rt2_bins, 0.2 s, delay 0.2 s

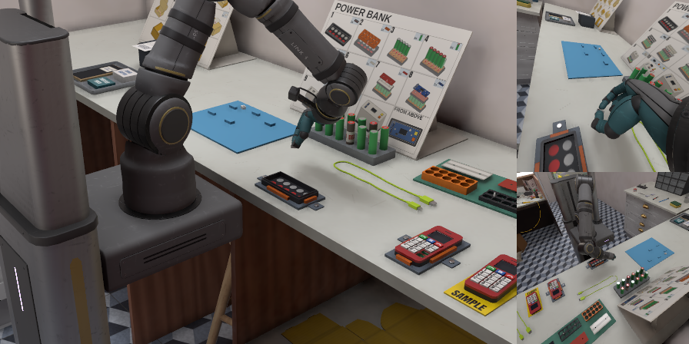R 386 3 65, -36 28 -89, 70 72 -6, 0, tips 15 29 91, 16 46 92, 5 37 58. Base. Camera -500 -971 640, 57 70 -44, 78 -63 0

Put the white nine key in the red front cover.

0 123 91 128 126 130 107 254 128 128 128 128 128 128 128 128 128 128 128 128
